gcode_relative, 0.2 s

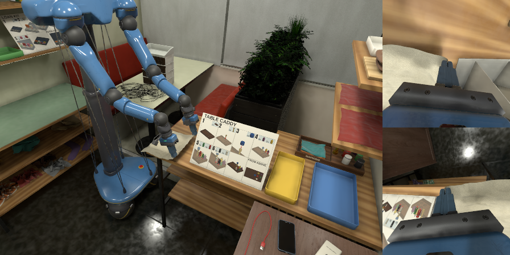R 677 -216 66, 35 -1 -94, -94 3 -35, 2. L 685 28 66, 35 -1 -94, 94 -3 35, 2. Base. Camera 1192 -1048 915, -37 74 -56, 89 46 2

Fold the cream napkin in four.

T1 G91 G1 X0.0 Y0.0 Z0.0 A0.0 B0.0 C0.0 S0.0
T2 G91 G1 X0.0 Y0.0 Z0.0 A0.0 B0.0 C0.0 S0.0
